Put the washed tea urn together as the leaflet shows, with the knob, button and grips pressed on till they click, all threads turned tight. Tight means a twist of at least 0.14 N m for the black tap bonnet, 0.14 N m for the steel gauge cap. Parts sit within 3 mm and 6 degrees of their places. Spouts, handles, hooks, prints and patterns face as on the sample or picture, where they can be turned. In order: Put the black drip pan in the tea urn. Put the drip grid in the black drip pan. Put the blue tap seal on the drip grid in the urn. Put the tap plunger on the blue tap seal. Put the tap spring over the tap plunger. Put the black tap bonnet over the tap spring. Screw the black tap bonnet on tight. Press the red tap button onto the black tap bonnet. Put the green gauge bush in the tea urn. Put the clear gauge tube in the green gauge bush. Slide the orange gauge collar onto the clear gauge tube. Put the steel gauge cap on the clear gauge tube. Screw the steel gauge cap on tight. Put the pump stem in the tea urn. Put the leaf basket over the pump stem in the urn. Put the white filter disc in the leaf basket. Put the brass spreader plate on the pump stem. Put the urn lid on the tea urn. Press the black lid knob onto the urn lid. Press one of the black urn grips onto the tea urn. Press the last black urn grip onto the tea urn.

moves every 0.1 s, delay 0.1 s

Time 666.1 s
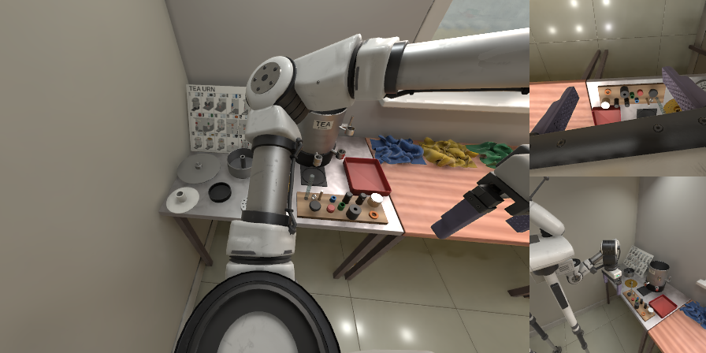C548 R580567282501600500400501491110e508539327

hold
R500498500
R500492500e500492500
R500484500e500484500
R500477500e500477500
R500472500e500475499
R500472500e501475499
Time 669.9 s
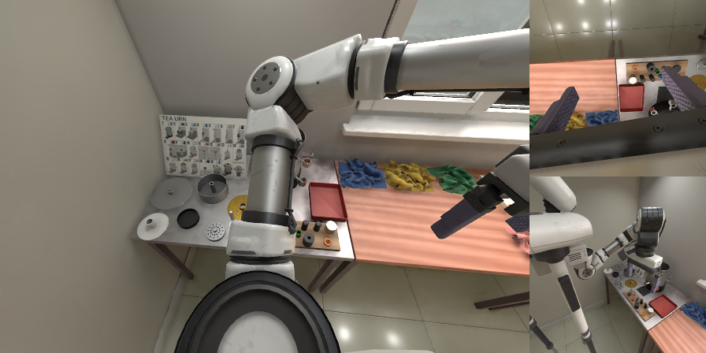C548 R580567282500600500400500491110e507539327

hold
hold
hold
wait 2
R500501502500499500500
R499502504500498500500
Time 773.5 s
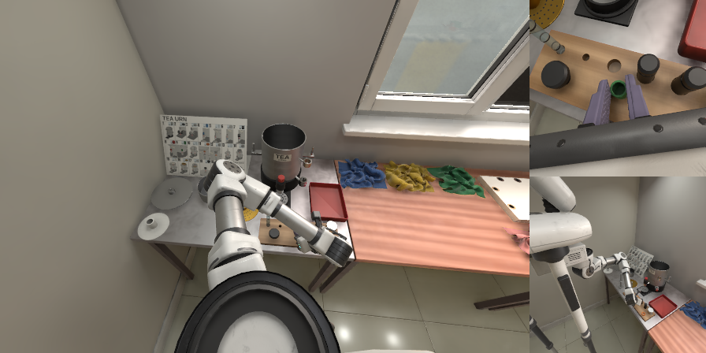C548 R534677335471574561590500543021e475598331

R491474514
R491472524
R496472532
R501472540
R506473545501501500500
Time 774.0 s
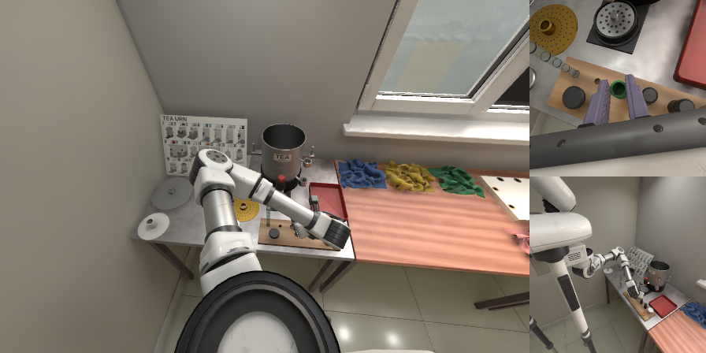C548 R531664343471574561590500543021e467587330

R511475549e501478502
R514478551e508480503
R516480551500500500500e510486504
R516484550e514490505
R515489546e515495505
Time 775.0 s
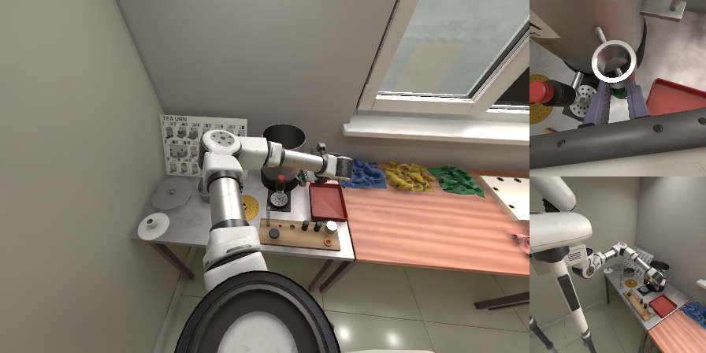C548 R541649387471574561590500543021e475577333

hold
hold
R499505500
R499510500500499500500
R500512500500498500500
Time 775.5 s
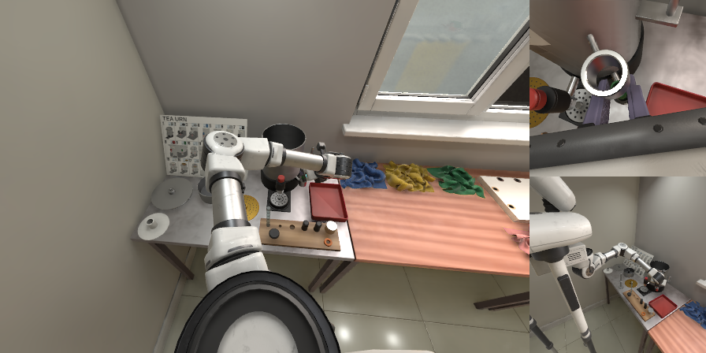C548 R542651389471574561590500543021e476578333

R500509500500495500500
R500506499500490500500
R500505498500486500500
R500504499500483500500
R500506499499483500500
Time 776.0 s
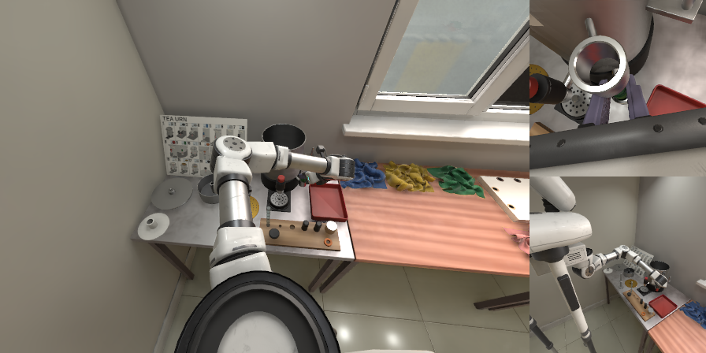C548 R541654389462573556583500556021e481582335

R499510499499483499500
R499513499499485499500
R499514499499490499500
hold
hold
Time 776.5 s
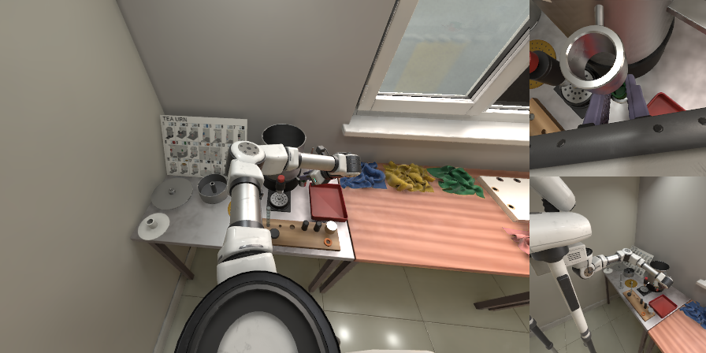C548 R541656388450573546567500574021e489586336

hold
R499511500
R499515500
R500515500
hold
R500507500
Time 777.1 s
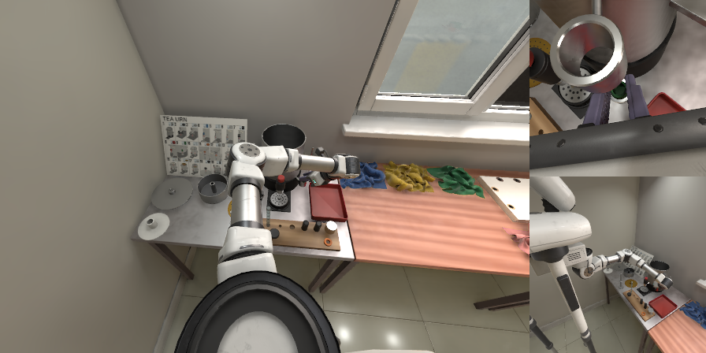C548 R541658389450573546567500574021e489588336

R499503500498500499510
R499502500498500499509
hold
R500501500
hold
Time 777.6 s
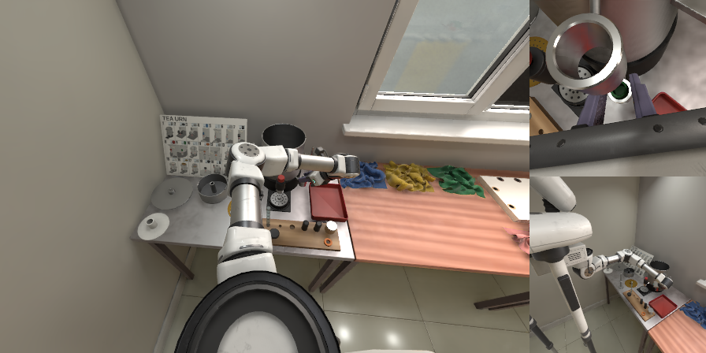C548 R541658388450574545567500574031e489587335

hold
hold
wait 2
R500492500
R500485498
R497482488499500499500
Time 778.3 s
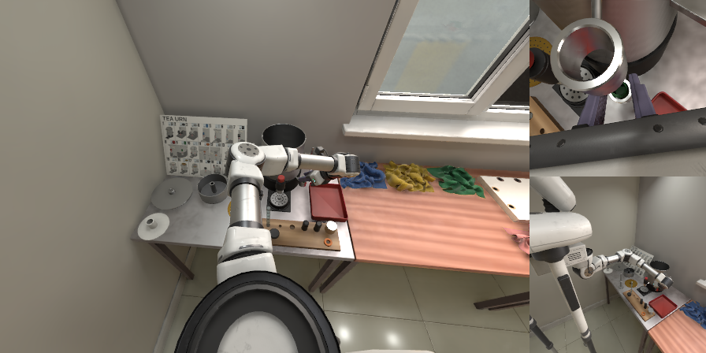C548 R541656388450574545567500574030e489587335

R494486476497500497500
R487488467494499493500e469483495
R481489462492498491500e462479493
R472490460490497489500
R467491459488497487500
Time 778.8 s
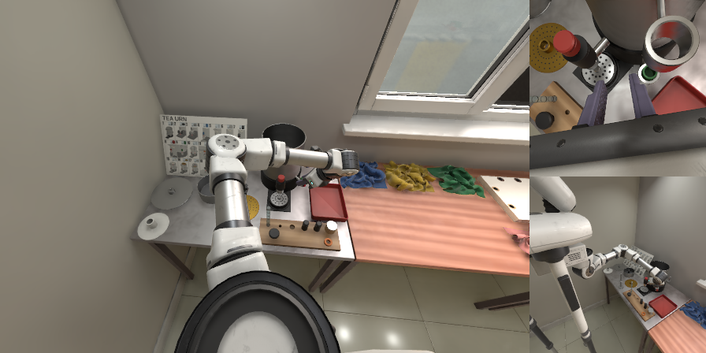C548 R536650374458582538567500575030e478580334

R463492460487496485500
R461492461486496485500
R461493464486495484500
R461495466487495484500
R464499470488495485500
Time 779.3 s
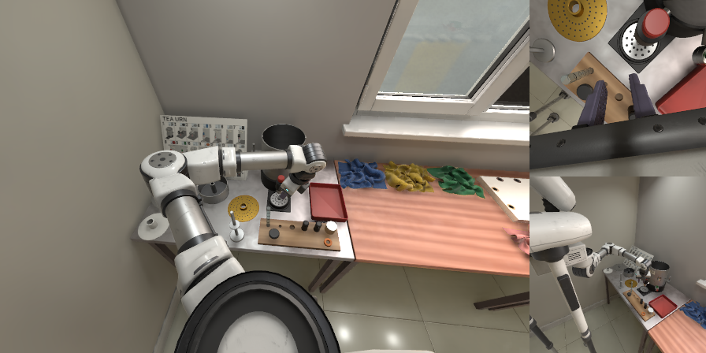C548 R518646355479596517561499579030e448581320

R468502475489496486500
R475506481490497488500
R481508486493498491500
R489507492496499495500
hold
